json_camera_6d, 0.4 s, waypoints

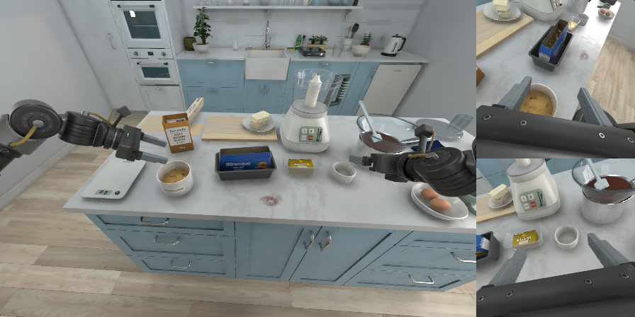R 413 3 557, 4 -11 99, 100 4 -4, 105. L -244 -23 585, 78 26 58, 32 63 -71, 80. Camera 578, 0 -75 -66
{"right": {"position": [0.413, 0.003, 0.557], "rotation": [0.033, -0.993, -0.110, 0.999, 0.037, -0.039], "gripper": 0.105}, "left": {"position": [-0.244, -0.023, 0.585], "rotation": [0.544, -0.736, -0.404, 0.321, 0.627, -0.710], "gripper": 0.080}}

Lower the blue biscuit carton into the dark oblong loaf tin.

{"done": true}
